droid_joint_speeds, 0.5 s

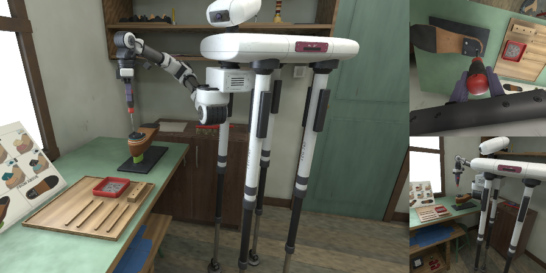R joints 87 109 -56 116 -58 109 -136, 565 -139 336, 2 -1 -100, 7 100 -1, 32. Torso joints 657. Base. Camera 567 874 521, -30 -89 -35, -95 31 2

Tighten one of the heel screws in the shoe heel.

[0.10, 0.14, -0.10, 0.03, 0.04, -0.15, 1.43, 0.80, 0.001, 0.000, 0.000, 0.000]
